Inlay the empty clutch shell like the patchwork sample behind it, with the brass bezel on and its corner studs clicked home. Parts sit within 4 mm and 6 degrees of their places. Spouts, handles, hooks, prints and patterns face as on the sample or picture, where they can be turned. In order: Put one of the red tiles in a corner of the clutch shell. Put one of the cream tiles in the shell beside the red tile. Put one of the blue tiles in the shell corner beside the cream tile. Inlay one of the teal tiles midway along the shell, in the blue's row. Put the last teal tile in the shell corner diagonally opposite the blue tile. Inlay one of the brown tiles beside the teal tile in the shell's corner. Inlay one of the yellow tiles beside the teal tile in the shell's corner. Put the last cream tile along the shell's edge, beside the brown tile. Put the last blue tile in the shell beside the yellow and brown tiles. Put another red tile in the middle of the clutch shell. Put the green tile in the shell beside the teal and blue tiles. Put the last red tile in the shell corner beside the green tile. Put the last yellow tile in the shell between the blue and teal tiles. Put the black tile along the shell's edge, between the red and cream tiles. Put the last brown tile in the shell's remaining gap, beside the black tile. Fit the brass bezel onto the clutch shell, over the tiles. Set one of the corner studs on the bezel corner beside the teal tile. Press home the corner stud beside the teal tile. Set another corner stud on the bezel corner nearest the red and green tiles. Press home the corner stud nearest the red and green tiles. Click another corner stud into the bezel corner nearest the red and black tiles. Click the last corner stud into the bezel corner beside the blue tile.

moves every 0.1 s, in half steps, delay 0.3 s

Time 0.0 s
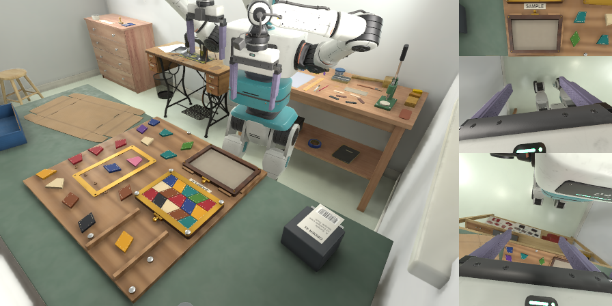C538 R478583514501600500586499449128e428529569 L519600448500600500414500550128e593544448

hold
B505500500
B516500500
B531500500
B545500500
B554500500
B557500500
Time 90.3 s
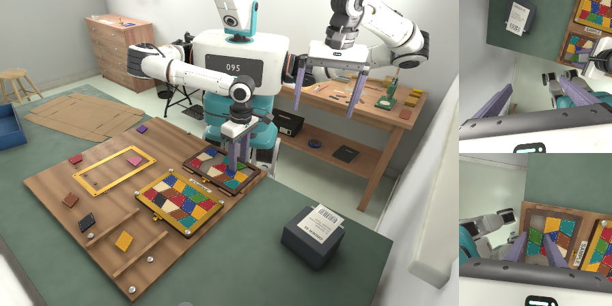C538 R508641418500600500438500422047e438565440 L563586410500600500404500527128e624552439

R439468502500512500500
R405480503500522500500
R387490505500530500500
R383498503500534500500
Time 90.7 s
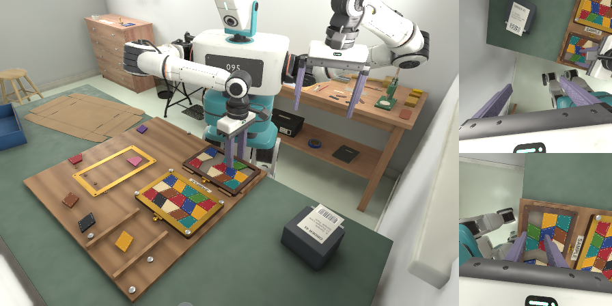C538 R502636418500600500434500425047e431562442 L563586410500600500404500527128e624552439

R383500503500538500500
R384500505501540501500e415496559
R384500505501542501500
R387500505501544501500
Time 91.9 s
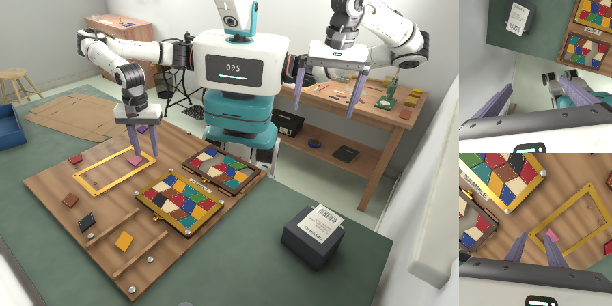C538 R430635422501600500400501504047e385565479 L563586410500600500404500527128e624552439

R385500503500542500500
R384500505499538501500
R384500505500534503500
R388502503501532501500e495504520
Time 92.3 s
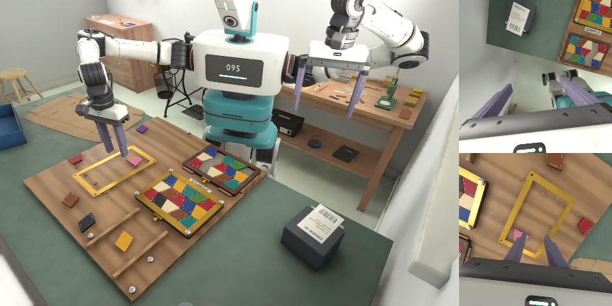C538 R405635423501600500407501538047e379568492 L563586410500600500404500527128e624552439

R400508503500526503500
R418514501499518501500
R449520501
R479522499500502503500
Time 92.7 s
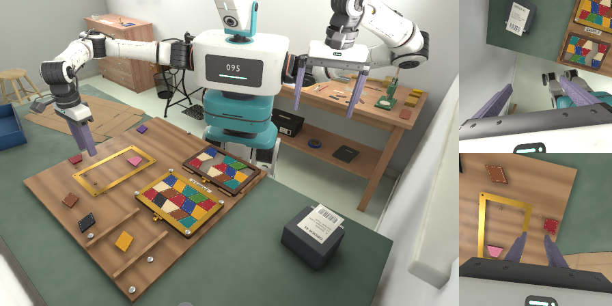C538 R381636425501600500420501560047e376571499 L563586410500600500404500527128e624552439

R494514500
hold
hold
hold
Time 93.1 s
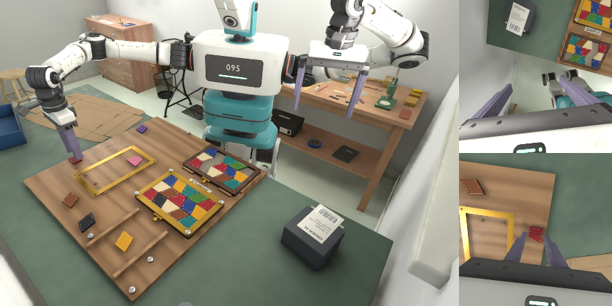C538 R371640425500600500424500565047e376573500 L563586410500600500404500527128e624552439

hold
R500510497500500500497
R500520497
R499524499
R500518500
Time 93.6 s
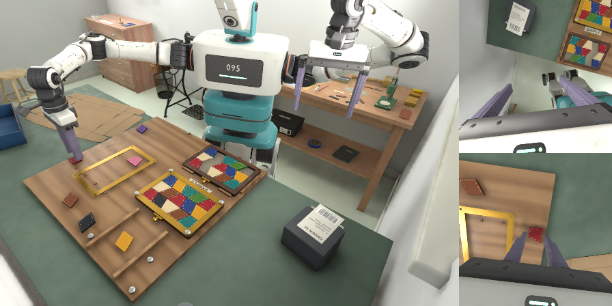C538 R371640425500600500424500565047e376573500 L563586410500600500404500527128e624552439

R500510500
hold
hold
R500500500500500500492
